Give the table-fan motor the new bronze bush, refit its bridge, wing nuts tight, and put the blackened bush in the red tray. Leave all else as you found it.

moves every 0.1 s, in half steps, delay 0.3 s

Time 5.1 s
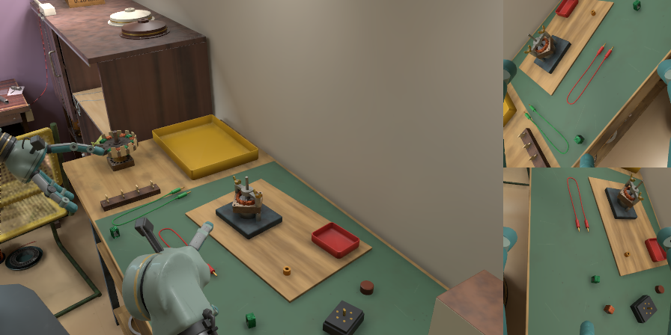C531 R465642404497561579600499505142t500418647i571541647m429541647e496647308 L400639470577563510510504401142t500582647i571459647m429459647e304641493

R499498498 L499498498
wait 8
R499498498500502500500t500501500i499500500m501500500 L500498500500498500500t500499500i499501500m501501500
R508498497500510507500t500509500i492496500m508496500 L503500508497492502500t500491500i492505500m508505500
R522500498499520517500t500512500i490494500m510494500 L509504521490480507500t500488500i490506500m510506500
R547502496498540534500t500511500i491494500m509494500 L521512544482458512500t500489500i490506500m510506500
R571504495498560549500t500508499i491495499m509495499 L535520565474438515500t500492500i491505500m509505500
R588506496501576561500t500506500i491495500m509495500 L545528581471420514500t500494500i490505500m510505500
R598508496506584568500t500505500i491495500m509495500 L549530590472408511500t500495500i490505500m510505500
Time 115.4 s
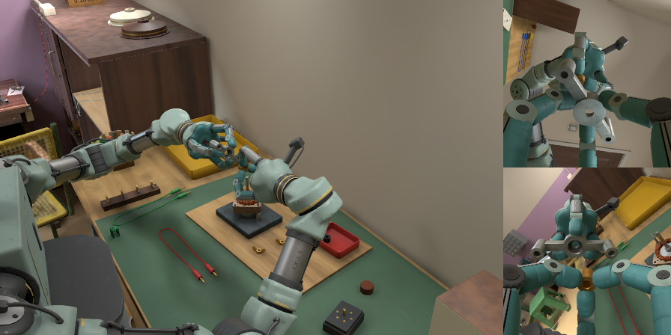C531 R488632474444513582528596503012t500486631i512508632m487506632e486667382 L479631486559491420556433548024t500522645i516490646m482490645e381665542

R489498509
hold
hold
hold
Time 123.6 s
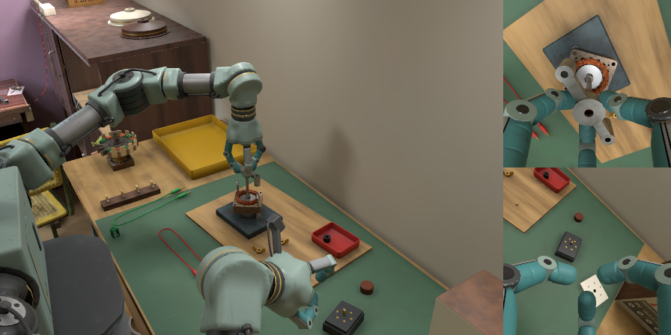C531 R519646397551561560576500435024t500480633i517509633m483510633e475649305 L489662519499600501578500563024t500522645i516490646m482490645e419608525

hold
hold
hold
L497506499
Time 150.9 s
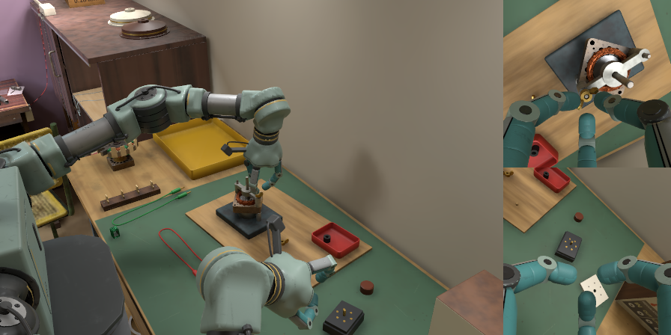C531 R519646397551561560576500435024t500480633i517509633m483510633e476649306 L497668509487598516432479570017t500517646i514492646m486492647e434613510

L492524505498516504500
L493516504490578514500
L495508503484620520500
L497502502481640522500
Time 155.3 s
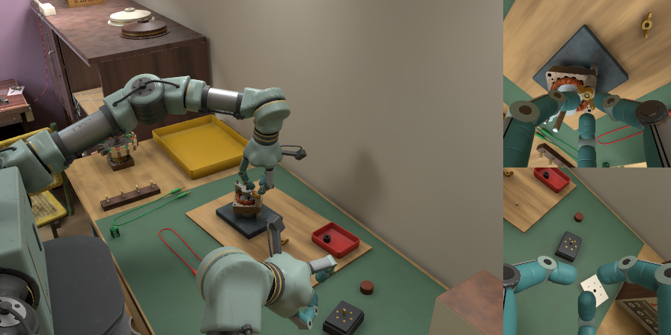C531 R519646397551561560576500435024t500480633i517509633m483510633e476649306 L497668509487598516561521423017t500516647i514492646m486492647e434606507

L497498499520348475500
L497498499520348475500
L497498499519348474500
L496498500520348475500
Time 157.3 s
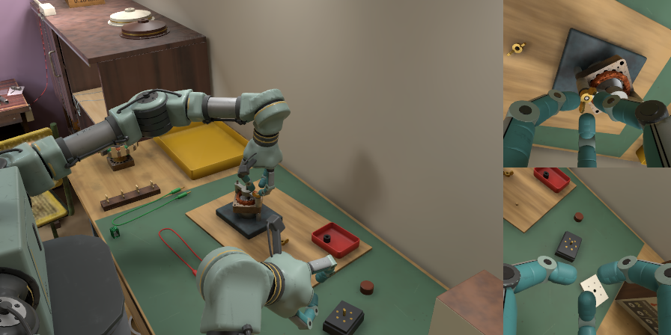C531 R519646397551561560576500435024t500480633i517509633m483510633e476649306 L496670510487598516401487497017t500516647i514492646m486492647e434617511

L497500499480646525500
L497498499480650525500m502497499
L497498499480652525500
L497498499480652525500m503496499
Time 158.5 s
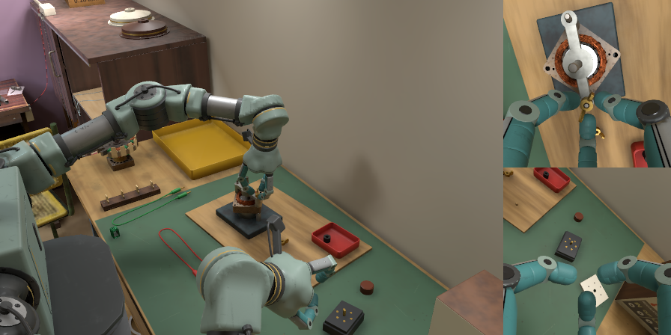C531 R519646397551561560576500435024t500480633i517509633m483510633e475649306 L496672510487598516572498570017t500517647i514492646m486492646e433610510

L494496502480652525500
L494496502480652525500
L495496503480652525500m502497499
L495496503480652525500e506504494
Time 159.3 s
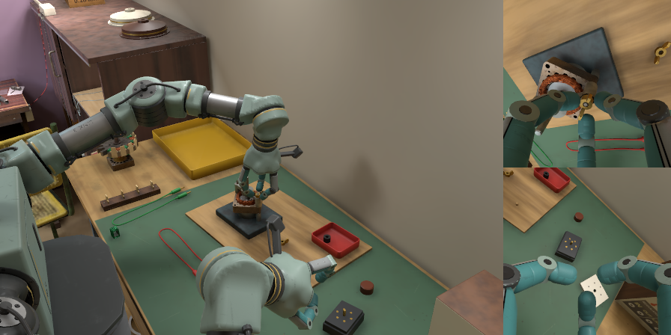C531 R519646397551561560576500435024t500480633i517509633m483510633e476649306 L496672510487598516564520426018t500517647i514492646m485491647e433607508

L498496504482648524500
L498492501482636521500m504499498
L500484500486614519500
L501474497492564510500m504499498
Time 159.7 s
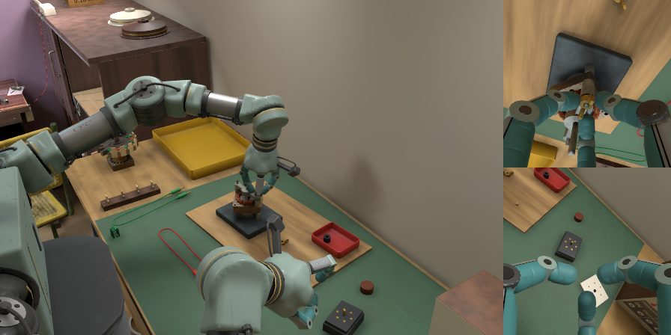C531 R519646397551561560576500435024t500480633i517509633m483510633e476649306 L496673510487598516473512404018t500517647i514492646m485491647e433607508

L502466496499518503500
L501472494502494499500m503500499
hold
Lm498502501
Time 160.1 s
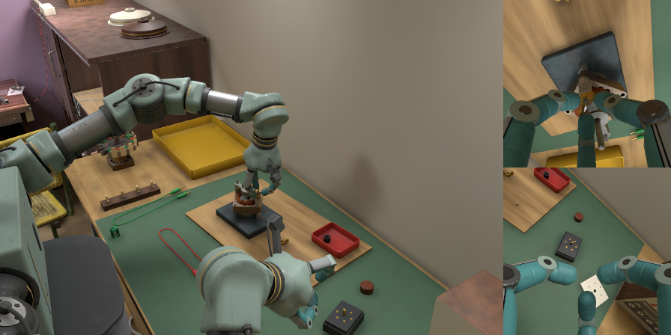C531 R519646397551561560576500435024t500480633i517509633m483510633e476649306 L496670510487598516433503426018t500517647i514492646m486491646e433605507

hold
hold
Lm499500500
L496496500501494497500m499500500
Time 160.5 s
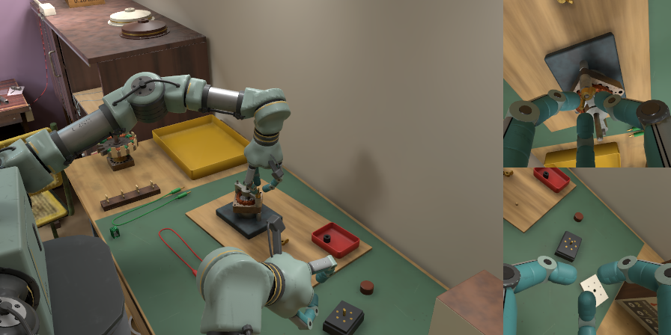C531 R519646397551561560576500435024t500480633i517509633m483510633e476649306 L497668509487598516435504424017t500517647i514492646m488491646e434604505

L497496502505464492500
L497498502509430487500
L497498502512392482500
L496498500516368478500
L496498500520354475500
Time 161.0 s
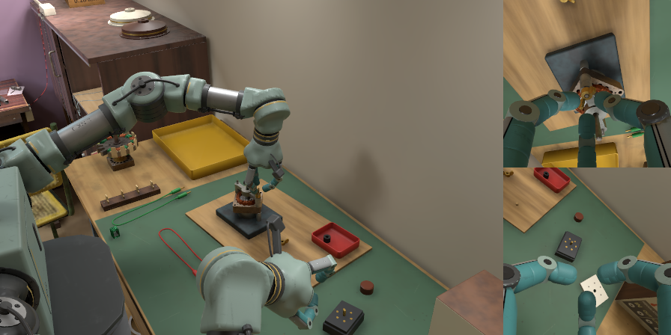C531 R519646397551561560576500435024t500480633i517509633m483510633e476649306 L497668509487598516439506421017t500517647i514492646m486492646e434603506

L496498500520348475500
L496498500520348475500
L496498500519346474500
L496498500519346474500
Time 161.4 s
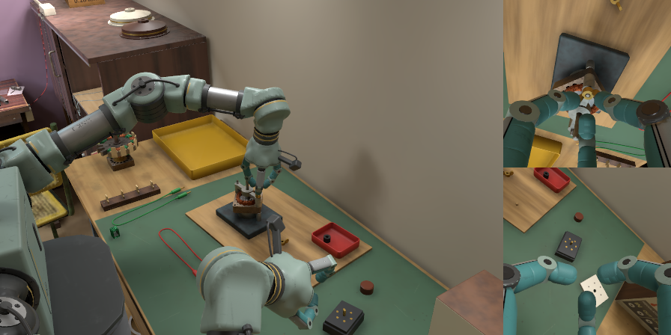C531 R519646397551561560576500435024t500480633i517509633m483510633e476649306 L497668509487598516502517401017t500517647i514492646m486492646e434604506

L496498500520346473500
L496498500520346475500e506520501
L496498500520346475500
L496498500520346475500
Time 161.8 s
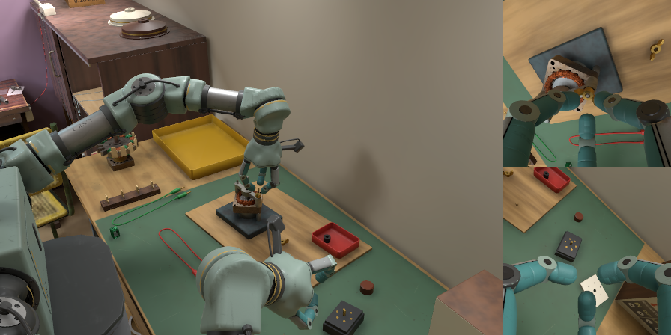C531 R519646397551561560576500435024t500480633i517509633m483510633e476649306 L497668509487598516578520440017t500517647i514492646m486492646e434605507

L496498500520346475500
L496498500521346474500
L497498499521346474500
L496498500521346474500
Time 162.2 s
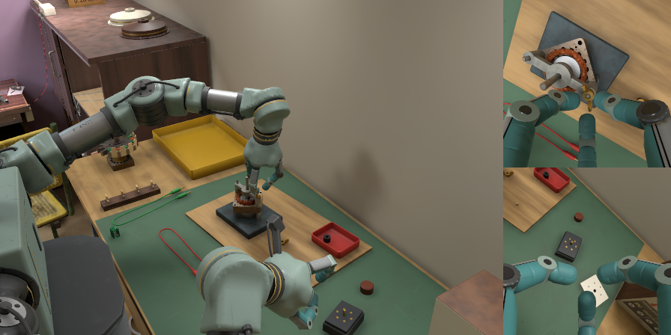C531 R519646397551561560576500435024t500480633i517509633m483510633e476649306 L497668509487598516597509523017t500517647i514492646m486492646e434607508

L497498502519348474500
L496498500519348474500
L497498502519346474500
L497498499520346475500
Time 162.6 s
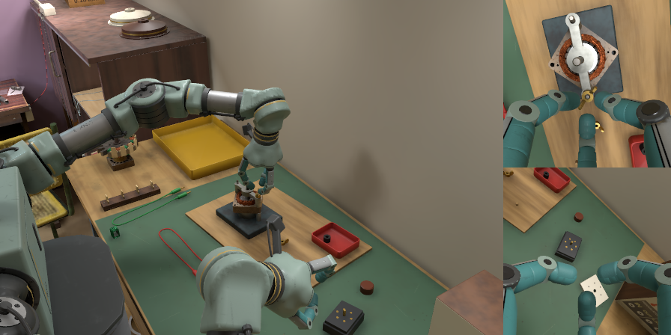C531 R519646397551561560576500435024t500480633i517509633m483510633e476649306 L497668509487598517535489593017t500517647i514492646m486492646e434609508

L497498499520346475500
L496498500520346475500
L496500500520350475500e506528501
L493510504516374478500
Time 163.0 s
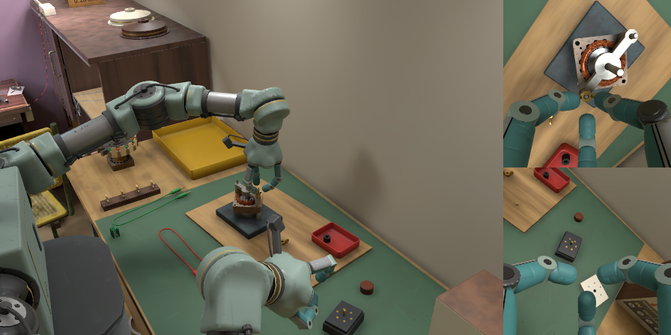C531 R519646397551561560576500435024t500480633i517509633m483510633e476649306 L497668510487598516451480585017t500517647i514492646m486492646e434611509

L493522504511410484500
L492526505502478496500
L493522504494542506500
L495512503486598516500
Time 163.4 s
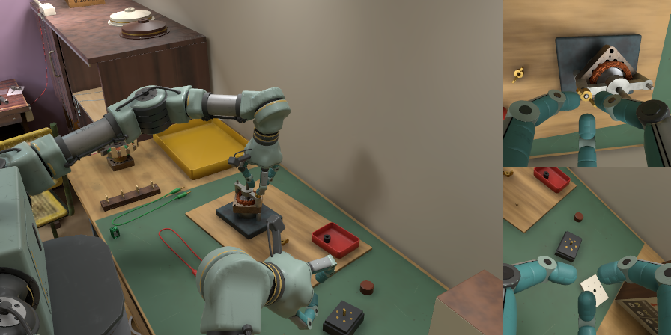C531 R519646397551561560576500435024t500480633i517509633m483510633e476649306 L497668509487598516406483529017t500517647i514492646m486492646e434614510

L496506500482630521500
L496500500482646524500i501502500
L494500502480652525500i501503500
L495498503480654525500i502504501
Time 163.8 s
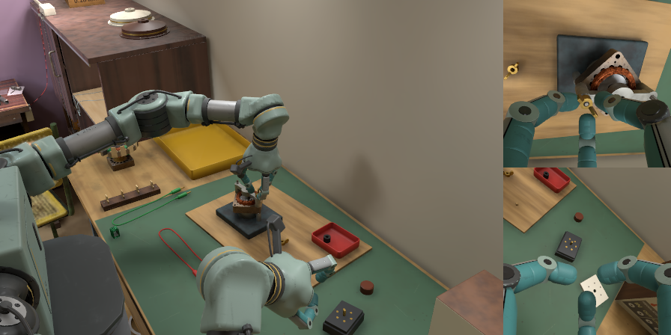C531 R519646397551561560576500435024t500480633i517509633m483510633e475649306 L496672510487598516408482535018t500517647i514490646m486492646e433616512

L495498503480654525500
L497498502480654525500
L497498502480654525500i501505500
L497496502480654525500
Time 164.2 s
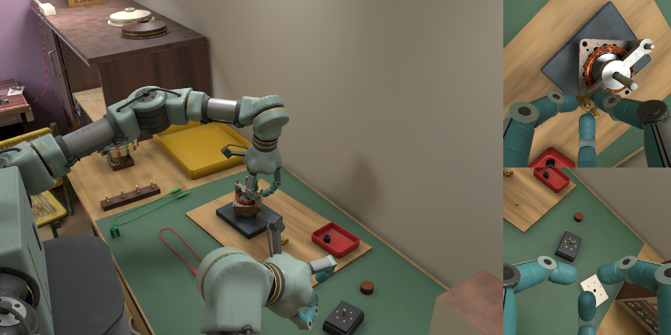C531 R519646397551561560576500435024t500480633i517509633m483510633e475649306 L496673510487598516467481592018t500517647i513489646m486492646e433614511

L497496502480654525500i501505499
L497498502482654524500i501505499
L497498502480654525500i501505499
L498498501480654525500i501505499
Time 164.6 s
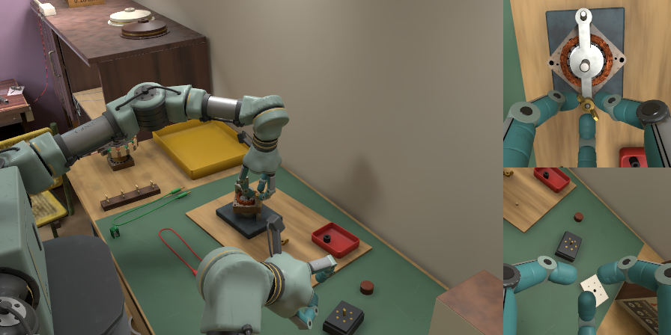C531 R519646397551561560576500435024t500480633i517509633m483510633e476649306 L496673510487598516560495580018t500517647i514490648m486492646e433611510

L497496499480654525500
L497496499480654525500i501505499
L497498499480654525500
L497498499480654525500
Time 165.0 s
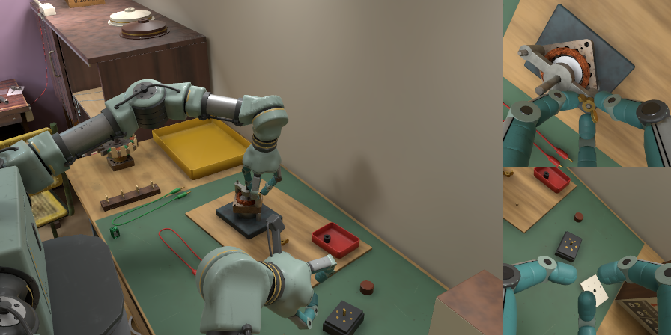C531 R519646397551561560576500435024t500480633i517509633m483510633e476649306 L496673510487598516598510517017t500517647i514492647m486492646e433609509

L497498499480654525500i500504498
L497498499480654525500
L497500499479654526500i500503499
L496500498479654526500
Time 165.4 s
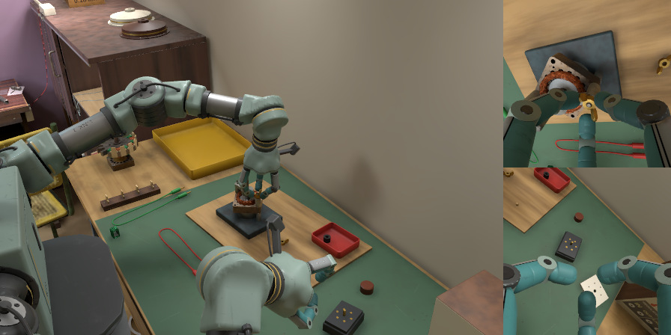C531 R519646397551561560576500435024t500480633i517509633m483510633e475649306 L496673510487598516566521428017t500517647i515493647m486492646e433607508

L496498498480652525500
L496492498482640524500
L498486497486618519500i500503500
L500476496490566511500
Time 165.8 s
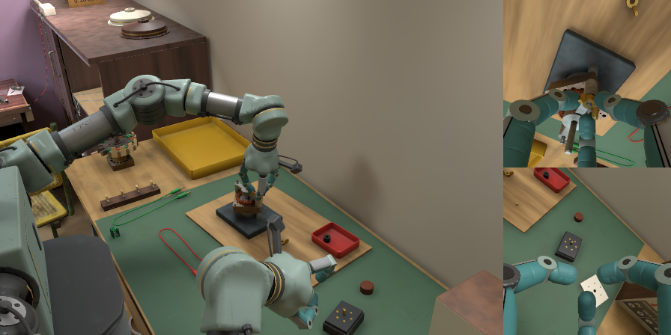C531 R519646397551561560576500435024t500480633i517509633m483510633e475649306 L496673511487598516496516401017t500517647i515493646m486492646e433606508

L498468494498518504500i499503500
L498472494500494500500
L496482498502490499500
Li499499500
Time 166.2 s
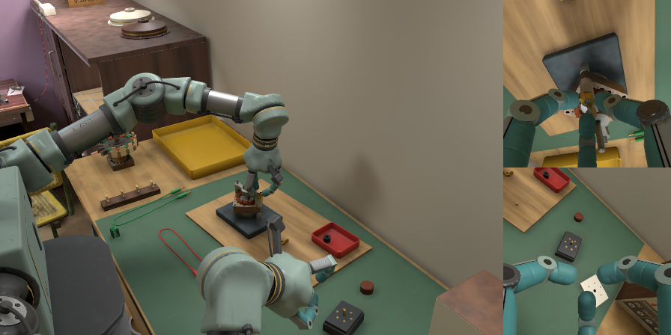C531 R519646397551561560576500435024t500480633i517509633m483510633e475649306 L497671510488598516433504426018t500517647i515492647m486492646e433604507

Li500497500
hold
hold
L496498500503468493500
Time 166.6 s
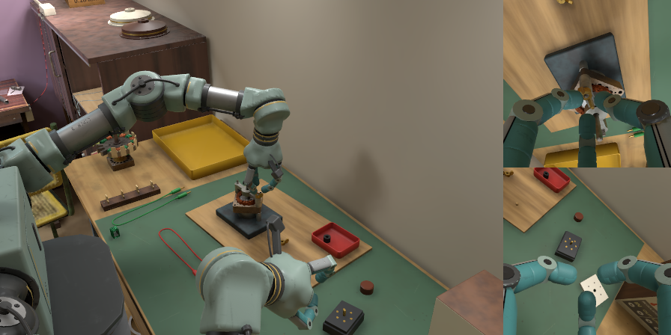C531 R519646397551561560576500435024t500480633i517509633m483510633e475649306 L497668509487598516435504424016t500517647i514495647m486492646e434603505

L496498500509432487500
L496498500514394481500
L496498500518372479500e506516498
L496498500518360476500
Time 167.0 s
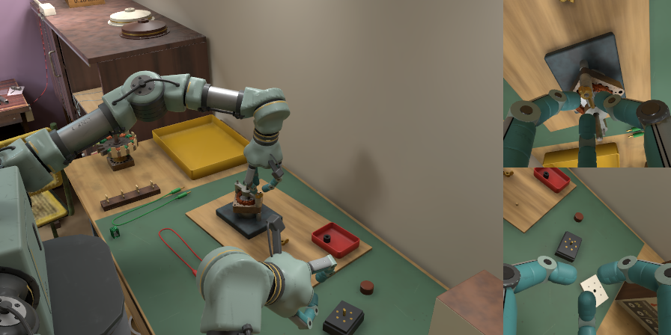C531 R519646397551561560576500435024t500480633i517509633m483510633e475649306 L497668509487598516438505422017t500517647i514492647m486492646e434603505

L496498500518354476500
L497498502518352476500
L497498502520352475500
L497498499520352475500
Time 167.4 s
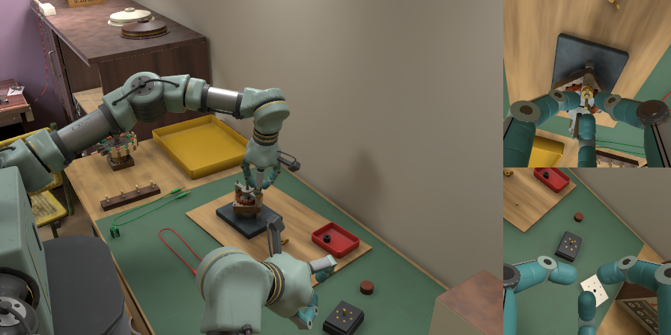C531 R519646397551561560576500435024t500480633i517509633m483510633e476649306 L497668509487598516499516401017t500517647i514492647m486492646e433604506

L497498499520352475500
L496498500519352474500
L496498500519352474500
L496498500520352475500
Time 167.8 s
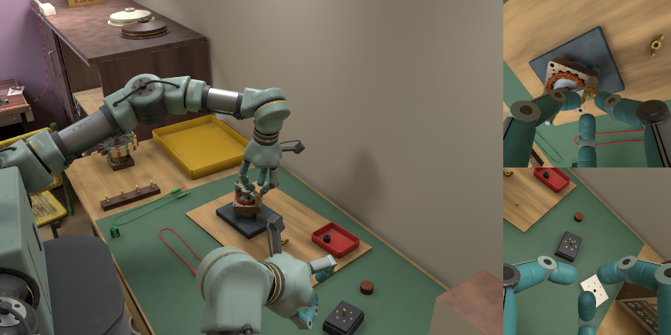C531 R519646397551561560576500435024t500480633i517509633m483510633e476649306 L497668510487598516574521436017t500517647i514492647m486492646e434605506

L496498500520352475500
L496502500518356476500
L497508502516368478500
L493520504510412486500e504530507
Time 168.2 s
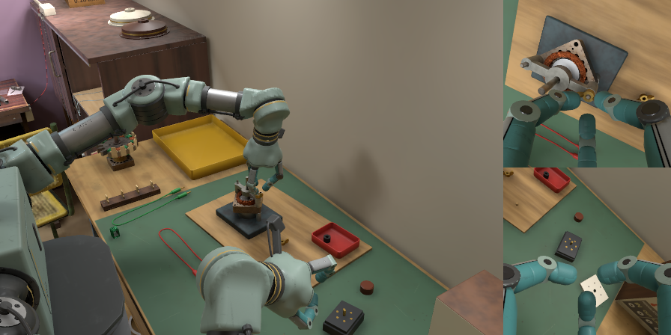C531 R519646397551561560576500435024t500480633i517509633m483510633e476649306 L497668510487598516597509524017t500517647i514492647m486492646e434606507

L492528505504468495500
L492524505494540506500
L495514503488594515500
L497504502484628520500
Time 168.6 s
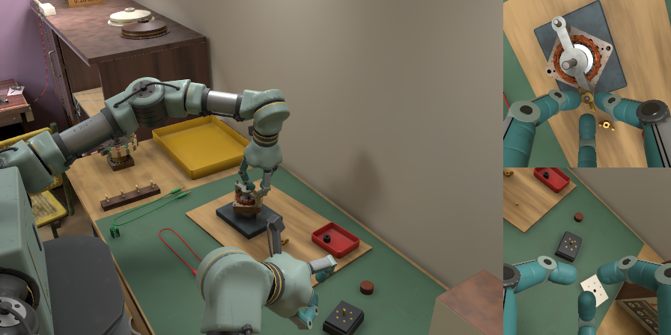C531 R519646397551561560576500435024t500480633i517509633m483510633e476649306 L497669510487598516564496577017t500517647i514492647m486492646e433608508

L497500502482642524500
L497500502482646524500i501503500
L497500502480648525500
L498498501480648525500i501504500
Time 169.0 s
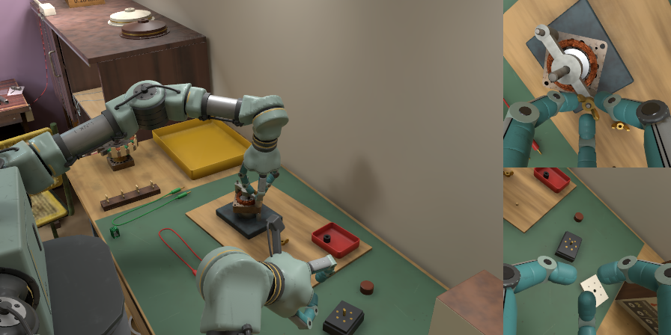C531 R519646397551561560576500435024t500480633i517509633m483510633e476649306 L496673510487598516587503549018t500517647i514489647m486492646e433610510

L498498501480650525500i501505500
L498498501479650523500i502505500
L497498499479646523500i502505500
L499492498482630521500
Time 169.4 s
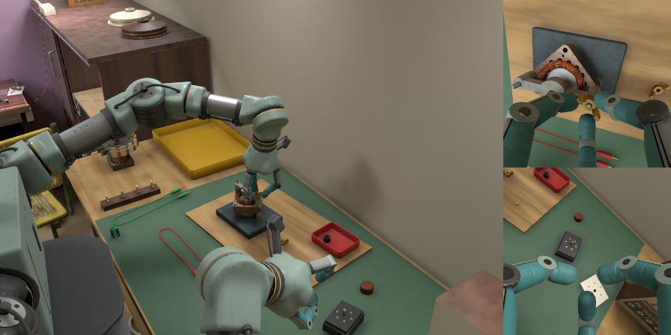C531 R519646397551561560576500435024t500480633i517509633m483510633e476650306 L496673510487598516593518469018t500517647i513489647m486492646e433608509

L498486497488606518500i502505499
L500476496492560510500
L500468493497516502500i501504499
L500472493501494497500
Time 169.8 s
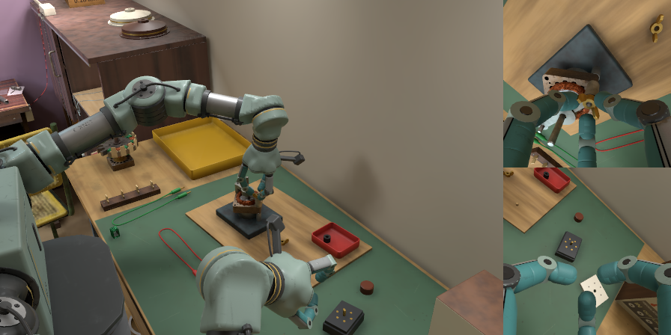C531 R519646397551561560576500435024t500480633i517509633m483510633e476650306 L496673510487598516539520410018t500517647i514491647m486492646e433607508

L498482497501490497500i499502499
Li498498500
hold
Li499497501
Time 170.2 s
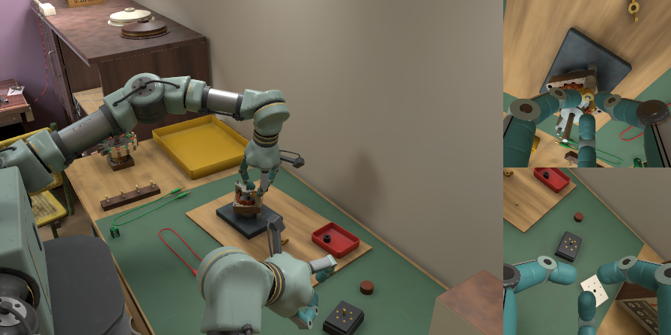C531 R519646397551561560576500435024t500480633i517509633m483510633e476649306 L497669509487598516516518403018t500517647i516495646m486492646e433604506

hold
Li500499500
hold
L494498502
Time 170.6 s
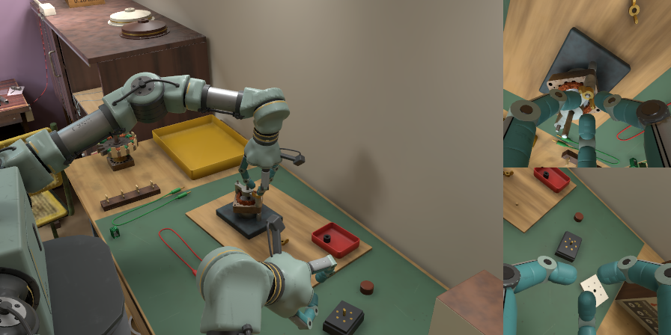C531 R519646397551561560576500435024t500480633i517509633m483510633e476649306 L497668509488598516519518403017t500517647i514492647m486492646e433604506

hold
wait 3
L497498499506466494500
L497498499510428489500
L497500499514390481500
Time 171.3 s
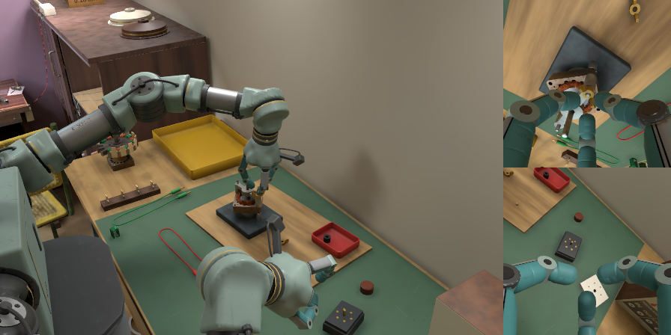C531 R519646397551561560576500435024t500480633i517509633m483510633e476649306 L496668510488598516519518403017t500517647i514492646m486492646e433604506

L496500500516368478500
L496498500518356476500
L496498500520350475500
L497498499520348475500e504520500
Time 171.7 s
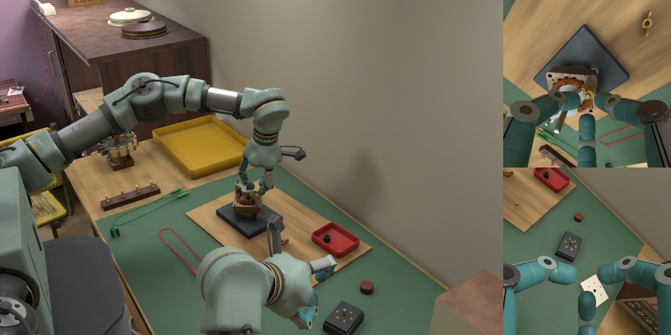C531 R519646397551561560576500435024t500480633i517509633m483510633e476649306 L497668509487598516548520415017t500517647i514492646m486492646e433604506

L497498499520346475500
L498498501519346474500
L498498501520346475500
L497498499520348475500
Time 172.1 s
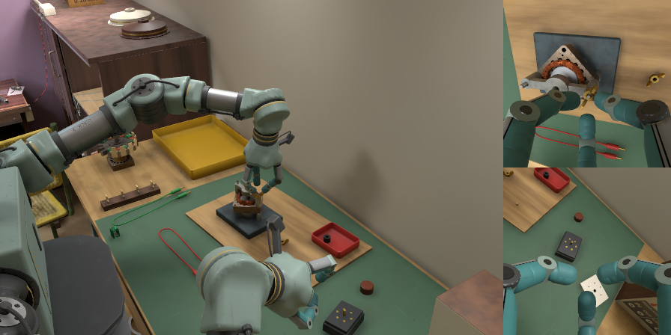C531 R519646397551561560576500435024t500480633i517509633m483510633e476649306 L497668509487598516597516480017t500517647i514492646m486492646e433606507

L501500497521348474500
L504502495520352475500
L506510494518362476500
L502524499514404484500
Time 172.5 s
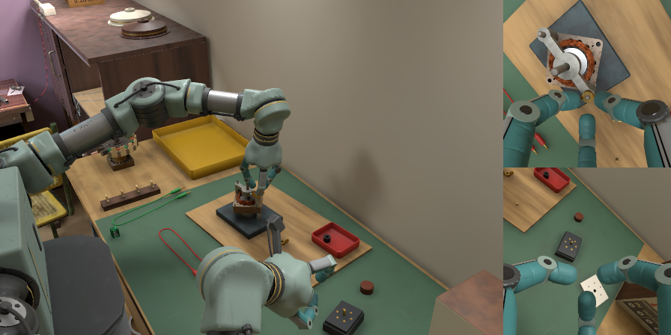C531 R519646397551561560576500435024t500480633i517509633m483510633e476649306 L497668509487598516579500562017t500517647i514492646m486492646e434608508

L497534502506456491500
L492528503498526504500
L490516499489578512500
L489504498486610519500
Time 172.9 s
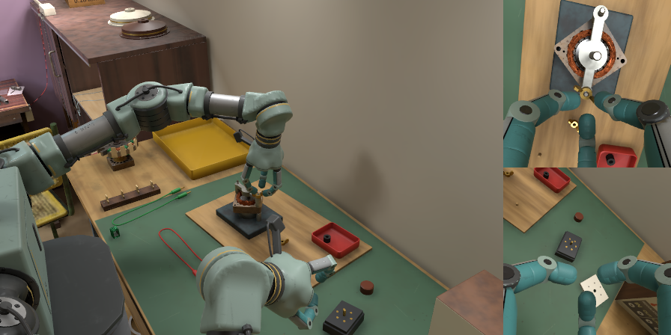C531 R519646397551561560576500435024t500480633i517509633m483510633e476649306 L498670509487598516513485598017t500517647i514492646m486492646e435610507

L488500496484618520500
L489500498484616520500t500499499
L488498500486608519500t500498499
L488498500486602516500i502502501
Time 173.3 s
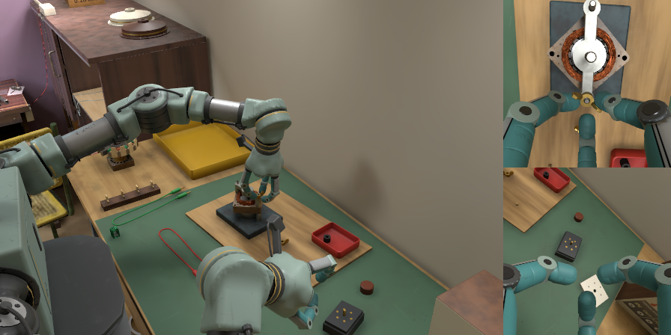C531 R519646397551561560576500435024t500480633i517509633m483510633e476649306 L497674509487598516540490591018t500518647i513490646m486492646e434612508

L488496500486596516500i503503501
L489498502488588515500t500497499
L491498501488584515500i504504501
L492498503490578514500t500496499
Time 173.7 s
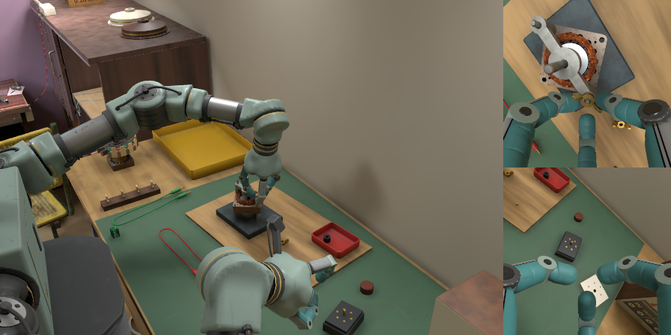C531 R519646397551561560576500435024t500480633i517509633m483510633e476649306 L496674508487598517589504545018t500518647i513490646m486492646e433609509

L492498503490572511500
L492498503490566511500t500495499i504505500
L492498503492562510500t500494498i505506500
L492498503492558510500i505507500
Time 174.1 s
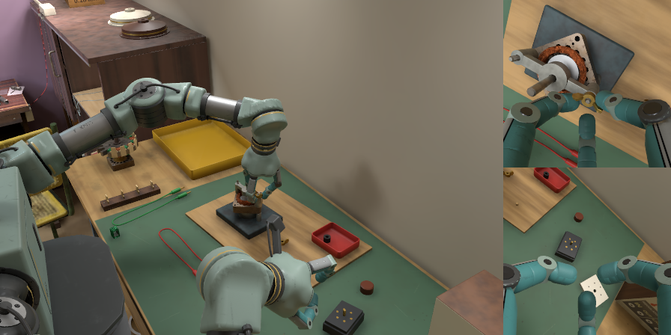C531 R519646397551561560576500435024t500480633i517509633m483510633e476649306 L495674509487598516599513499019t500519647i513489647m486492646e433608509

L494498502494552509500t500493497i506507500
L494498502494536506500t500492497i506508500
L496500500498522504500
Lt500491497i507509500
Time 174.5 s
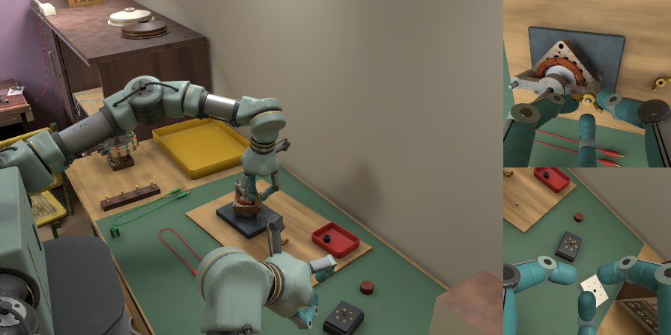C531 R519646397551561560576500435024t500480633i517509633m483510633e476649306 L495673509487598516592518465019t500519648i512488647m486492646e432607510

L494500499t500491496
Lt500490496i508510500
hold
L494498499500496500500t500492496i512509500m498499500
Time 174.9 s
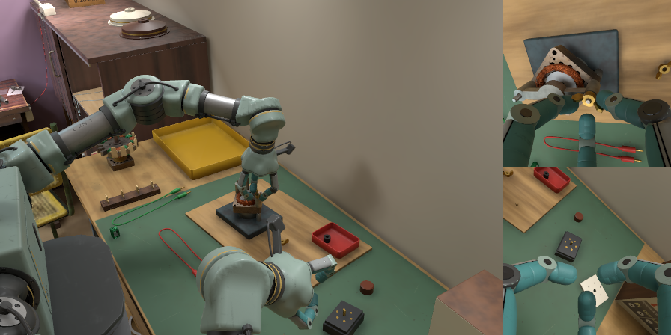C531 R519646397551561560576500435024t500480633i517509633m483510633e476649306 L495673509488598516587519454019t500519648i511488646m486492646e432607510

L496498498502472496500t500493496
L498496497506446491500i513510500
L501486494510430489500t500493496i513511500
L503474493510430489500i512510500
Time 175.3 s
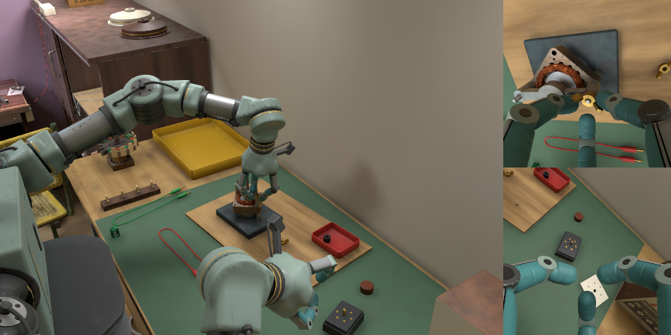C531 R519646397551561560576500435024t500480633i517509633m483510633e476649306 L495674509488598517587519454019t500519647i512488646m485492646e432607510

L503456493506452491500i511508500
L506444491500482493500
L519448466491520497500t500499499i501502500
L538462440484552498500t500505502i494496500
